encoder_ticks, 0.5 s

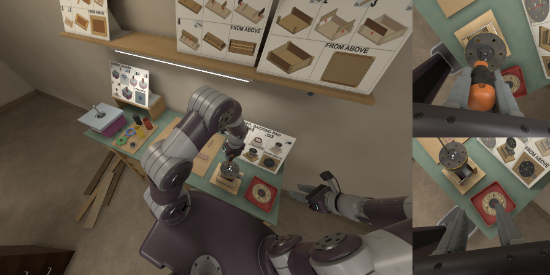R joints 40 2 31 127 59 42 33, 323 -244 381, 33 47 -82, 82 -58 -1, 44. L joints -20 17 32 99 -1 31 -112, 400 63 323, 1 0 -100, 74 -68 0, 33. Torso joints 967. Base. Camera 9 30 975, 55 25 -80, 42 -91 0
2506,2067,2398,3489,2719,2523,2422,44,1815,2240,2415,3180,2040,2399,779,33,967,0,0,2048

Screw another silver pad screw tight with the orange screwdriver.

2505,2067,2398,3489,2719,2523,2423,44,1820,2232,2410,3182,2050,2411,992,0,967,0,0,2048
